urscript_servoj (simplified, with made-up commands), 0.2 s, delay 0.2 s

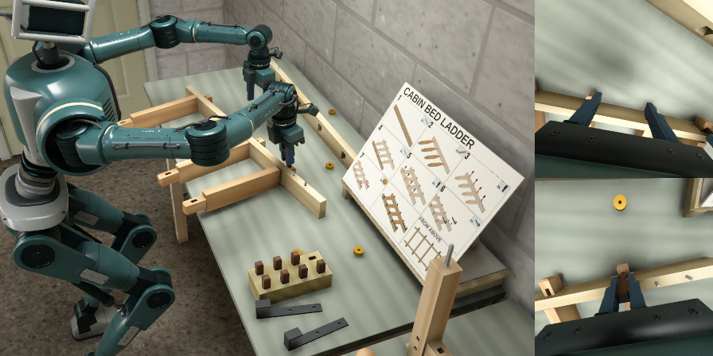R joints 99 36 -102 77 96 -80 28, 572 -212 78, 11 3 -99, 22 -98 0, 15. L joints 97 6 -92 48 98 -95 -124, 582 52 115, -4 -1 -100, 23 -97 0, 75. Torso joints 269. Base. Camera 69 -1371 964, 28 74 -60, 93 -36 0
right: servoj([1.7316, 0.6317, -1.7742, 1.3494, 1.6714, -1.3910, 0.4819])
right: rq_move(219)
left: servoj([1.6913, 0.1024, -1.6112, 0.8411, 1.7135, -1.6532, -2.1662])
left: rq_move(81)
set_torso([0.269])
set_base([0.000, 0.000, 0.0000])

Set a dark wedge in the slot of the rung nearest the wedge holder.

right: servoj([1.6742, 0.6212, -1.7929, 1.3265, 1.6555, -1.3551, 0.4695])
right: rq_move(255)
left: servoj([1.6889, 0.0848, -1.6125, 0.8052, 1.7138, -1.6581, -2.1843])
set_torso([0.268])
